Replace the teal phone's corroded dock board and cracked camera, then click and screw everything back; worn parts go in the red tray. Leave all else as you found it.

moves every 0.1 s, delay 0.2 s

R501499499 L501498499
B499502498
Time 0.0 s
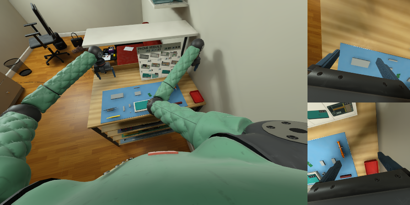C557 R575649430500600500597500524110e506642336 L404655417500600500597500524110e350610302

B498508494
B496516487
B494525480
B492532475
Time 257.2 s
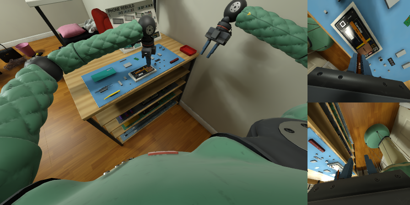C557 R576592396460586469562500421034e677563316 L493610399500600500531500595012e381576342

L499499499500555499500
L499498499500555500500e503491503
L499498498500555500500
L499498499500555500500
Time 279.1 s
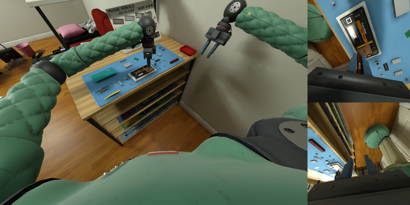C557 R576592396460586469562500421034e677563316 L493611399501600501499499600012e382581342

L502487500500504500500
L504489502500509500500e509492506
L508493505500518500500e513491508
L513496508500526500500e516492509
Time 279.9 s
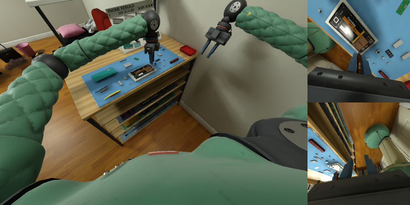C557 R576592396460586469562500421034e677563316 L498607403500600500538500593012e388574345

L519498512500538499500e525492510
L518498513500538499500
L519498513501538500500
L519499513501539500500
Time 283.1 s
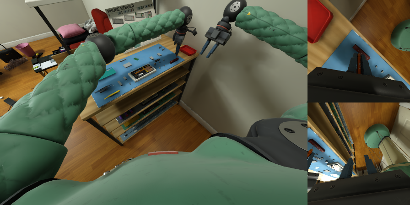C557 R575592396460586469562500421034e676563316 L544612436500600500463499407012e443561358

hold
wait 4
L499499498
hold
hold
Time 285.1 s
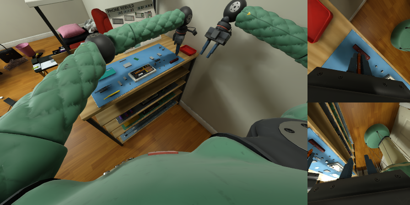C557 R575592396460586469562500421034e676563316 L543612436500600499463499407012e443561357

hold
L499497499501501499500e508498500
L498497498502501499500e505500500
L498497498e508503500
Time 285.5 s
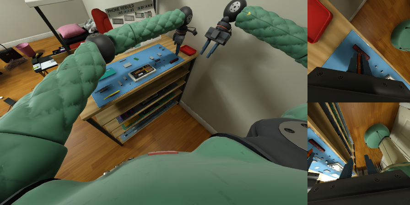C557 R575592396460586469562500421034e676563316 L544612436500600500463500407012e443561358

Le510504499
hold
hold
hold
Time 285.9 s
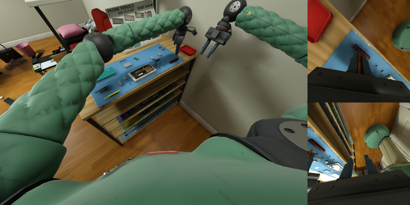C557 R575592396460586469562500421034e676563316 L543612436500600501463501407012e442560358

L499498499499500499500
hold
hold
hold
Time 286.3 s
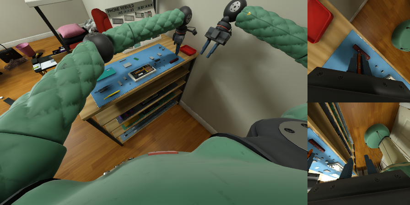C557 R575592396460586469562500421034e676563316 L543612436501600500463501407012e442560358

L499499498
L499500498
L499500499
hold
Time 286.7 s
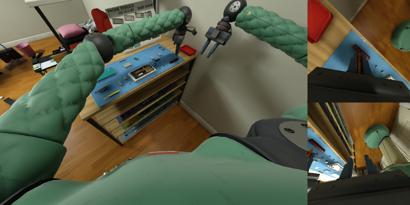C557 R575592396460586469562500421034e676563316 L543612436501600500463501407012e442560358

hold
L499498498
L499496498
hold
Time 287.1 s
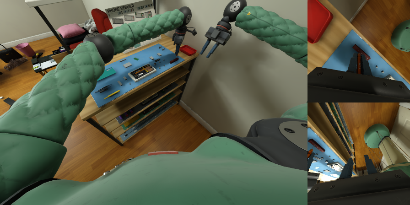C557 R575592396460586469562500421034e676563316 L543612436501600500463501407012e442561358

L500497499
hold
hold
hold
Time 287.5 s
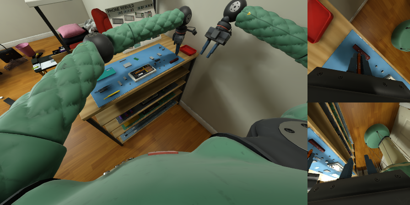C557 R575592396460586469562500421034e676563316 L543612436501600500463501407012e442560358

hold
L499498499500500501500
hold
hold
hold
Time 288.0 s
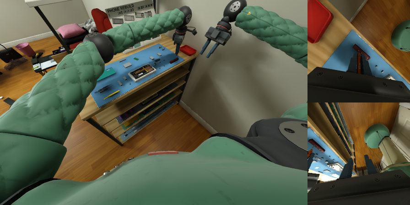C557 R575592396460586469562500421034e676563316 L543612436501600500463500407012e442560358

L499499498
L499500498
hold
L499499499
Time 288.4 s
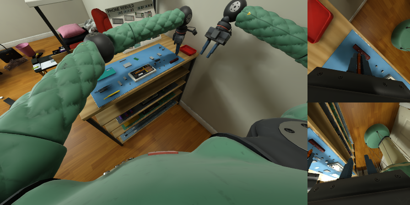C557 R575592396460586469562500421034e676563316 L543612436500600500463500407012e442560358

L500499499
hold
hold
hold
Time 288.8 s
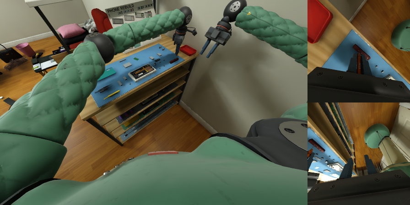C557 R575592396460586469562500421034e676563316 L543612436500600500463500407012e443560358

L499498498
L499496498
hold
L499497499
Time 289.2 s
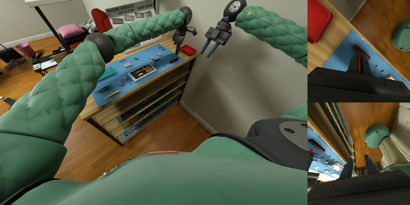C557 R575592396460586469562500421034e676563316 L544612436500600500463500407012e443560358

hold
hold
hold
hold
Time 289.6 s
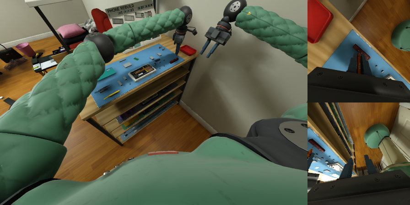C557 R575592396460586469562500421034e676563316 L543612436500600500463500407012e443560358

hold
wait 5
L499498499501500499500
hold
hold
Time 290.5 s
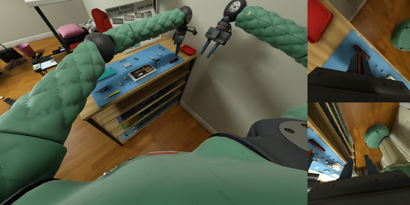C557 R575592396460586469562500421034e676563316 L544612436500600500463500407012e443560358

hold
L499499498
L499500498
L499500498
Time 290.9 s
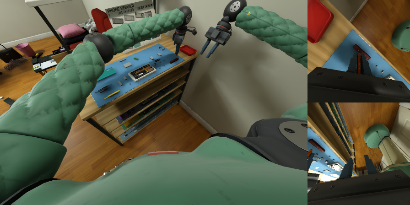C557 R575592396460586469562500421034e676563316 L543611436501600501463501407012e442560358

hold
L499499499
hold
hold
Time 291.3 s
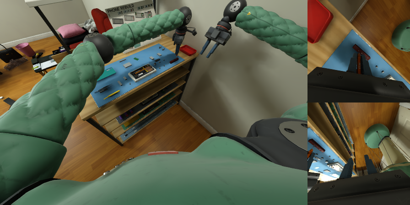C557 R575592396460586469562500421034e676563316 L543612436501600501463501407012e442561358

hold
hold
L500497499
L500496499
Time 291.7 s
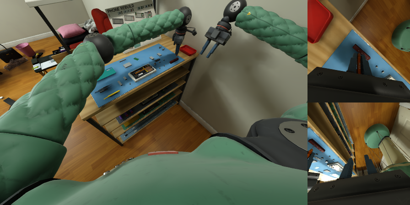C557 R575592396460586469562500421034e676563316 L543612436501600501463501407012e442561358

L499496498
hold
hold
hold
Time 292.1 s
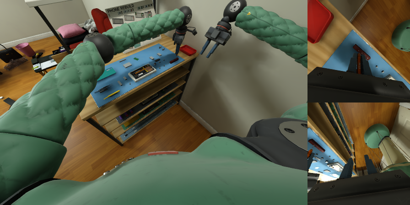C557 R575592396460586469562500421034e676563316 L543612436501600501463501407012e442560358

L500499499
L500500499
hold
L499500498
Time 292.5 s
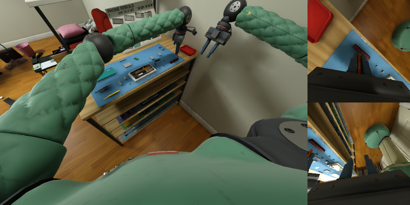C557 R575592396460586469562500421034e676563316 L543612436501600501463501407012e442560358

hold
hold
L499499499
hold
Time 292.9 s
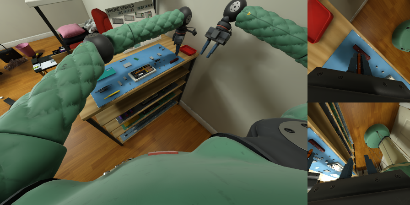C557 R575592396460586469562500421034e676563316 L543612436501600501463501407012e442561358

hold
L499498498
L499496498
hold
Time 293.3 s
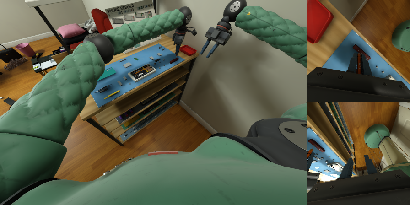C557 R575592396460586469562500421034e676563316 L543612436501600501463501407012e442561358

hold
hold
L499499499
L499500499
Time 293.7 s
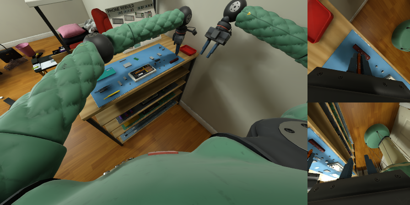C557 R575592396460586469562500421034e676563316 L543612436501600501463501407012e442561358

hold
hold
hold
hold
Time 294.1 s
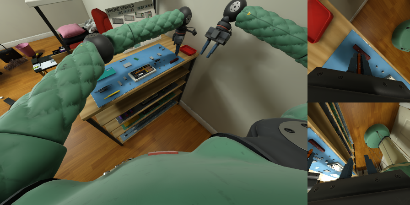C557 R575592396460586469562500421034e676563316 L543612436501600501463501407012e442561358

L499496499
hold
L500497498
hold
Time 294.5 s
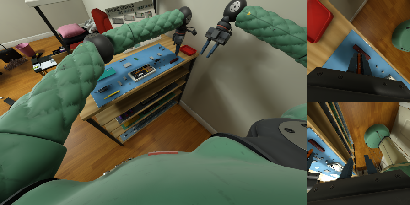C557 R575592396460586469562500421034e676563316 L543612436501600501463501407012e442561358

hold
hold
L499499499
L499500499
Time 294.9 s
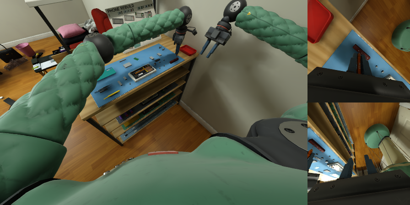C557 R575592396460586469562500421034e676563316 L543611436501600501463501407012e442561358

hold
L499500498
hold
hold
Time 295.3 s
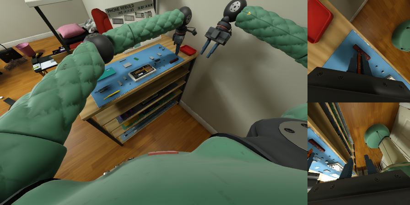C557 R575592396460586469562500421034e676563316 L543612436501600501463501407012e442561358

hold
L499498499
L499496499
hold
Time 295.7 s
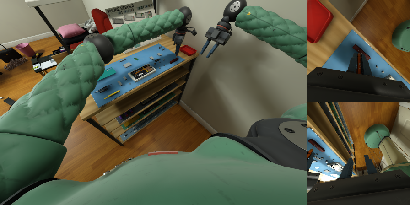C557 R575592396460586469562500421034e676563316 L543612436501600501463501407012e442561358

hold
hold
hold
hold
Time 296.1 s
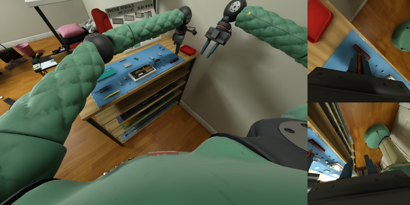C557 R575592396460586469562500421034e676563316 L543612436501600501463501407012e442561358

hold
hold
hold
L500499498
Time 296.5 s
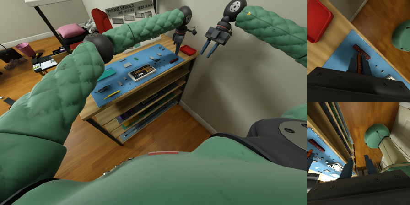C557 R575592396460586469562500421034e676563316 L543612436501600501463501407012e442561358

L500500498
L499500498
hold
L499499499
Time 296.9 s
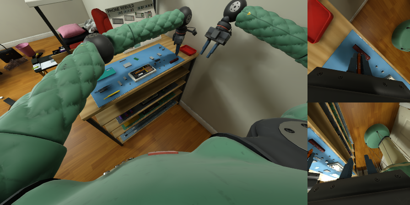C557 R575592396460586469562500421034e676563316 L543612436501600501463501407012e442561358

hold
hold
hold
hold
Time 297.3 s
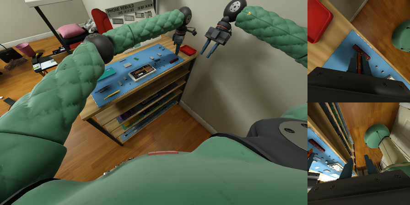C557 R575592396460586469562500421034e676563316 L543612436501600501463501407012e442561358

L499498499
L499496499
hold
hold
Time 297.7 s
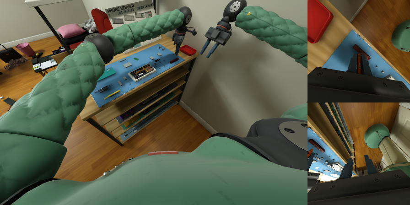C557 R575592396460586469562500421034e676563316 L543612436501600501463501407012e442561358

hold
L499499498
L499500498
hold
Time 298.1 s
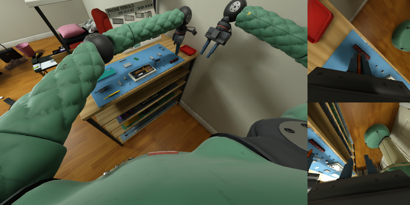C557 R575592396460586469562500421034e676563316 L543612436501600501463501407012e442561358

L499499499
hold
hold
hold
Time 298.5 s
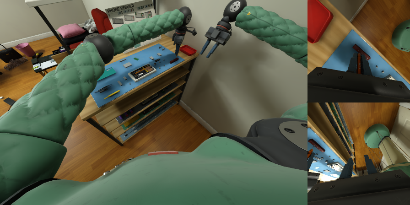C557 R575592396460586469562500421034e676563316 L543612436501600501463501407012e442561357

L500499498
hold
hold
hold
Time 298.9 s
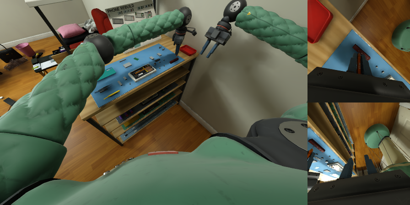C557 R575592396460586469562500421034e676563316 L543612436501600501463501407012e442561358

L499499499
hold
L499500499e511499500
Le511499500
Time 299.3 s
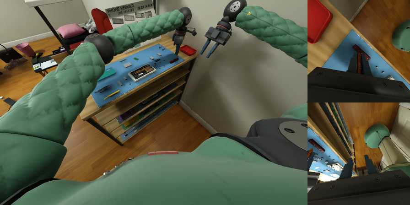C557 R575592396460586469562500421034e676563316 L543613436501600501463501407012e442561358

hold
hold
L500499500
L500499501
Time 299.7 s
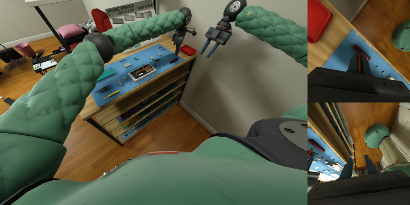C557 R575592396460586469562500421034e676563316 L543613436501600501463501407012e442560358

L500499501
L500499501
hold
L500498501
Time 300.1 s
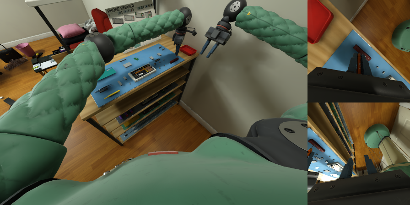C557 R575592396460586469562500421034e676563316 L544613437501600500463501407012e443560358

hold
hold
hold
hold
hold
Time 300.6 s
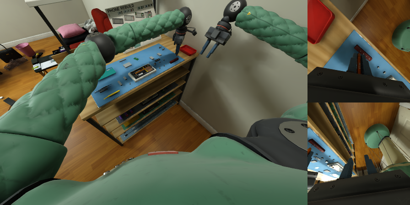C557 R575592396460586469562500421034e676563316 L544613437501600501463501407012e443560358

hold
L500492498
L499486498
L496482497500503500500
L492484495500507500500
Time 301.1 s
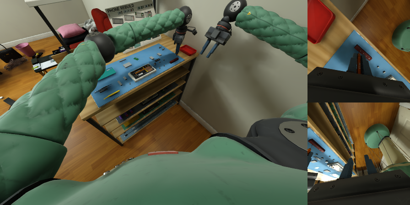C557 R575592396460586469562500421034e676563316 L544611437501600501463501407012e443560357

L484489491500515500500
L476495487500523500500
L468498483499531500500e472504499
L464498480499537500500e465502497
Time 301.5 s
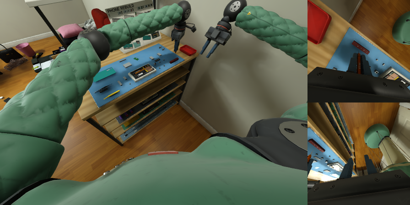C557 R575592396460586469562500421034e676563316 L539606435501600501448501415012e438557358

L462498479500539500500
L462499479500538500500
L462499479499538501500
L461499479499539501500e465502492
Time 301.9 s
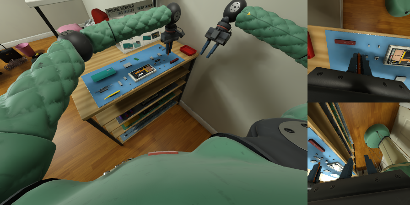C557 R575592396460586469562500421034e676563316 L524606427501600501411501454012e420558356

L461499479500539500500e464500491
L462498479500538500500
L463498480499537500500
L465498481499535500500
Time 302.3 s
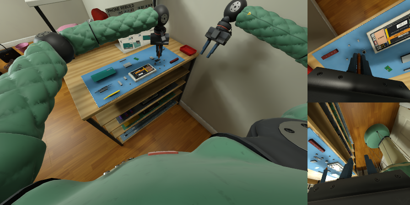C557 R575592396460586469562500421034e677563316 L507606418501600501401501511012e401557352

L471499484500529500500
L479500488500522500500
L487503492500514500500e493501497
L492506495500507500500e498502499
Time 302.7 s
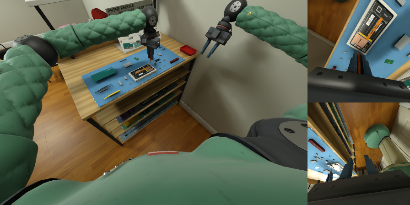C557 R576592396460586469562500421034e677563316 L494606411501600500417500556012e386558347

L496505497500503500500e503506501
L498504498e505506502
L499502499e505505502
hold
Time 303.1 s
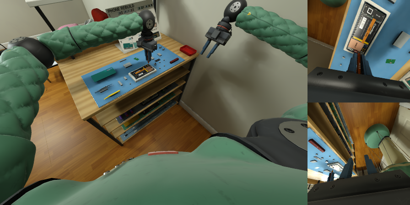C557 R576592396460586469562500421034e677563316 L491609410500600500423501564012e382559345

hold
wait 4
L499500499500501500500
L499501499500503500500
L499500499500508500500
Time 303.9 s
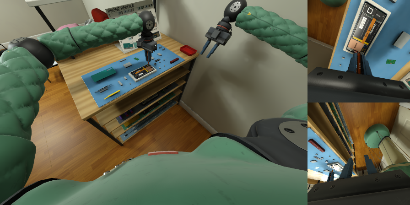C557 R576592396460586469562500421034e677563316 L491609410500600500423500564012e382559345

L500499499500513500500
L500498499500516500500
L499498498500515500500
L499498498500509500500
